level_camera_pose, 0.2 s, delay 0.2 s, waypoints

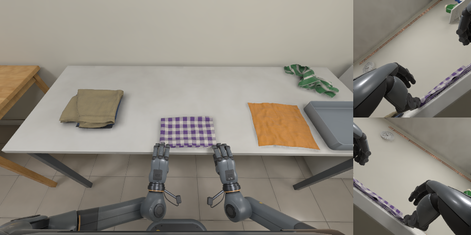R 171 623 299, -12 41 91, -6 -91 40, 36, tips 17 21 123, 26 73 125, 6 73 125, -15 73 121. L -49 620 301, 6 40 91, -4 92 -40, 36, tips 17 -21 124, 26 -73 125, 6 -73 124, -15 -73 121. Base. Head 0 52. Camera 1464, 0 78 62, 100 0 0
R543656325488541591494409540036t500500500i500500500m500500500r500500500 L488655325506540591496592460036t500500500i500500500m500500500r500500500 B500500500 E500500

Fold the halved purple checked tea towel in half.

R546655324488541591494409540032t500503500i500499500m500499500r500498500 L488654325506543590496590458032t500497500i500501500m500501500r500502500 E499500
